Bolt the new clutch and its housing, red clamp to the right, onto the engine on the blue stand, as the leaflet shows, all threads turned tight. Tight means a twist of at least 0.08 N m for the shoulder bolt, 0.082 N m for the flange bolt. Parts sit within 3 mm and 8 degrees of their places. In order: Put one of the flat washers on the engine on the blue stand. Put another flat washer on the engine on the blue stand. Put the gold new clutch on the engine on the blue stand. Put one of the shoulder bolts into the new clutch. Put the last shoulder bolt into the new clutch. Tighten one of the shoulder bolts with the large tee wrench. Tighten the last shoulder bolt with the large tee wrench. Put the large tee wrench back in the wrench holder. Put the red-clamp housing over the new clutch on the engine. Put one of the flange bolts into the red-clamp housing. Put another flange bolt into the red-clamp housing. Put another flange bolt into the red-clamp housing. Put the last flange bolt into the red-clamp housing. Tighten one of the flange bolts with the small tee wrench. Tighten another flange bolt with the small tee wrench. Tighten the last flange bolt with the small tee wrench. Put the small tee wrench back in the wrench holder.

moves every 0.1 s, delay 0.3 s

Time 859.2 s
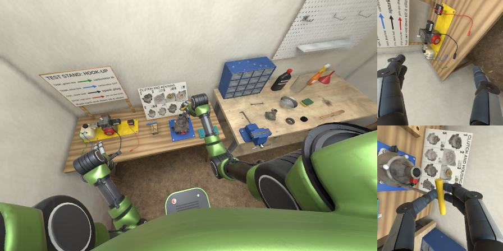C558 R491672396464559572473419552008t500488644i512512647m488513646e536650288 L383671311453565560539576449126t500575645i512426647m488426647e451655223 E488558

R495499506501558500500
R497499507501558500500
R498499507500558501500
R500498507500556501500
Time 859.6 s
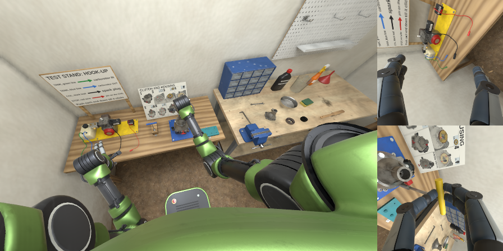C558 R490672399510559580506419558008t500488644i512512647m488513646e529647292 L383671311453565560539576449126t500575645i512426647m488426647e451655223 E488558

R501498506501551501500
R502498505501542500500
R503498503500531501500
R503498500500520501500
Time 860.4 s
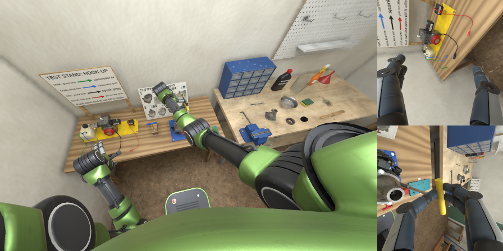C558 R491672402576558528554419520008t500488644i512512647m488513646e508620318 L383671310453565560539576449126t500575645i512426647m488426647e452655222 E488558

hold
hold
hold
hold
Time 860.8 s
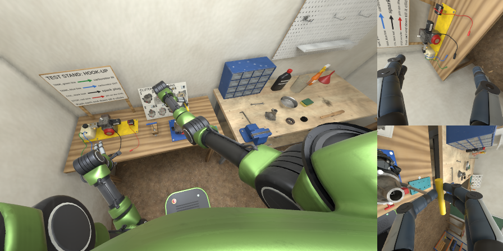C558 R491672402577558526555419518008t500488644i512512647m488513646e507619319 L383671310453565560539576449126t500575645i512426647m488426647e451655222 E488558

R502499499
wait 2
Rt500513494i500488495m500488495
Rt500499500i500499500m500499500
R501499499t500499500i500501500m500501500
R501499499t500498500i500503500m500503500
Rt500498500i500504500m500504500
Rt500494500i500508500m500507500
Rt500493500m500505500
Rt500495500
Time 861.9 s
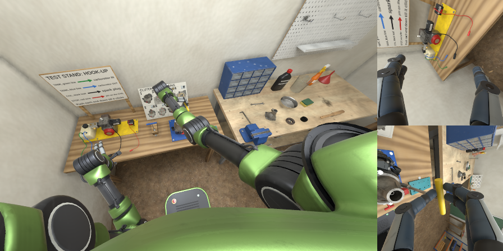C558 R491672402577558526555419518013t500485645i512514647m488515647e507619319 L383671310453565560539576449126t500575645i512426647m488426647e451655222 E488558

Ri500502499
Rm500501500
R500498498
R497496498
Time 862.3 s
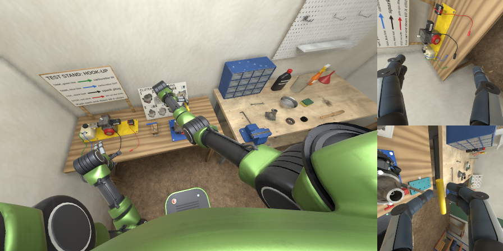C558 R491672402577558526555419518026t500478645i512521647m488520647e507619319 L383671310453565560539576449126t500575645i512426647m488426647e451655222 E488558

R494492497500500501500
R492488496499499501500
R493481496499497501500
R495473496500495501500
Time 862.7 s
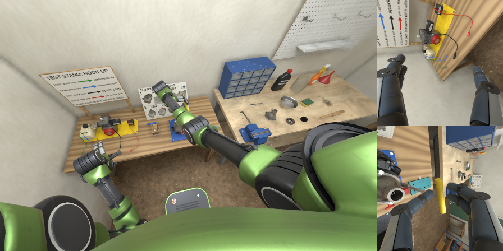C558 R491671402577558526555419518026t500478645i512521646m488521647e507618319 L383671310453565560539576449126t500575645i512426647m488426647e451655222 E488558

R498470495500489500500
R501472492500482500500
R503480489500471499500
R505489486501459499500
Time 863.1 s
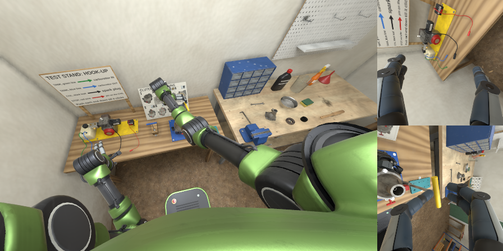C558 R488663401574560530555420522026t500478645i512521646m488521647e507620317 L383671310453565560539576449126t500575645i512426647m488426647e451655222 E488558

R507496485501448499500
R510499484500440499500
R513499485500436499500
R516499486500435500500
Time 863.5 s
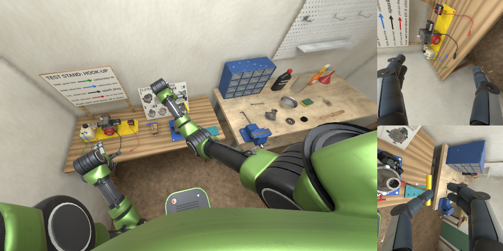C558 R488658398560559554544420539026t500478645i512521646m488521647e511630310 L383671310453565560539576449126t500575645i512426647m488426647e452655222 E488558

R517500489501434500500
R518500493501434500500
R518500496501433500500
R518499499501433500500
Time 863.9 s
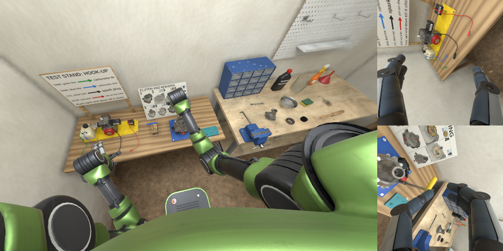C558 R491658395507560580506420559026t500478645i512521646m488521647e526645295 L383671310453565560539576449126t500575645i512426647m488426647e451655223 E488558

R517499502501433500500
R516499506501433500500
R515498509500433500500
R514498511500433500500
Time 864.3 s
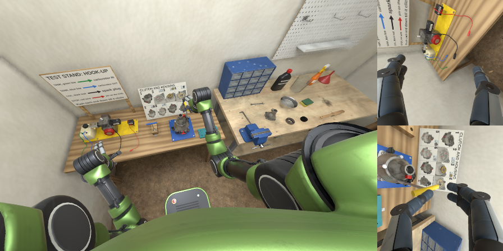C558 R495658394449559562463419546026t500478645i512521646m488521647e538649291 L383671311453565560539576449126t500575645i512426647m488426647e451655223 E488558

R511501511500440500500
R507505509501450500500
R504511506501465500500
R502517502501478499500
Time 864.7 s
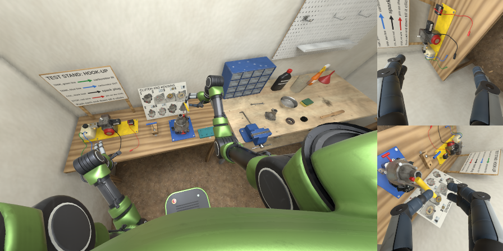C558 R499659396419559508442419506026t500478645i512521646m488521647e543641308 L383671310453565560539576449126t500575645i512426647m488426647e451655222 E488558

R501521500501488499500
R500522499501493499500
R497519498500496500500
R493516497500498500500
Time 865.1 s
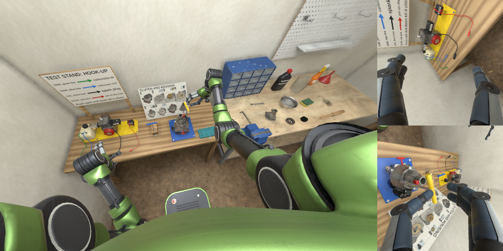C558 R500664397423559475444419482026t500478645i512521646m488521647e543629323 L383671310453565560539576449126t500575645i512426647m488426647e451655222 E488558

R491512496
R491509496
R494505496
R497502497
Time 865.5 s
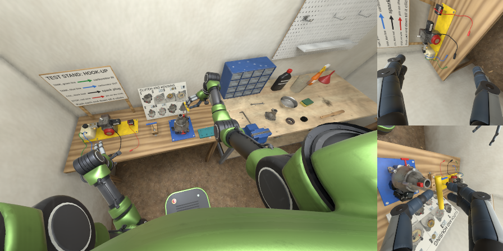C558 R499670397424558471445419480026t500478645i512521646m488521647e541628323 L383671310453565560539576449126t500575645i512426647m488426647e451655222 E488558

hold
hold
hold
R500500499500499500500
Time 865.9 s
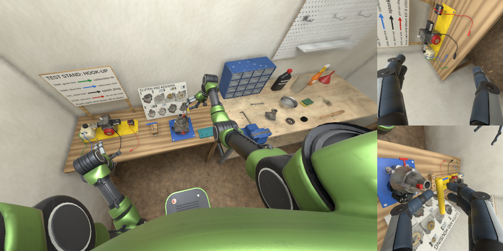C558 R497672396424559472445419480026t500478645i512521646m488521647e541629323 L383671310453565560539576449126t500575645i512426647m488426647e451655222 E488558

R499500499
R499500499
hold
hold
hold
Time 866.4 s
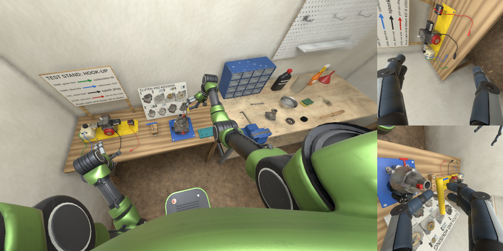C558 R497672396424559471445419479026t500478645i512521646m488521647e541629323 L383671310453565560539576449126t500575645i512426647m488426647e451655222 E488558

hold
hold
R500498499
hold
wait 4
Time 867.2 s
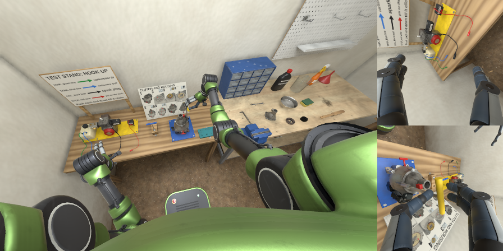C558 R497672397424559471445419479026t500478645i512521646m488521647e541629323 L383671310453565560539576449126t500575645i512426647m488426647e451655222 E488558

Rt500504500i500496500m500495500
hold
Rm500495500
Rt500504501i500496501m500495500
Rt500504501i500496501m500495500
Rt500504500i500495500m500495500
Rt500506500i500494500m500495500
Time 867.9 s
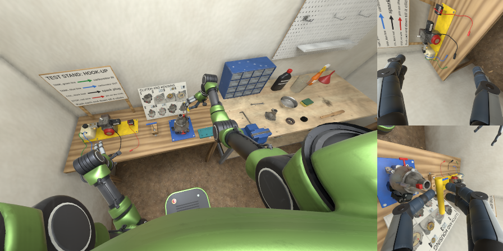C558 R497672397424559471445419479019t500482645i512518646m488517647e541628323 L383671310453565560539576449126t500575645i512426647m488426647e451655222 E488558

Rt500501500i500494500m500499500
Rt500502499i500499499m500498499
Rt500512495i500491496m500489496
Rt500522489i500484492m500482492
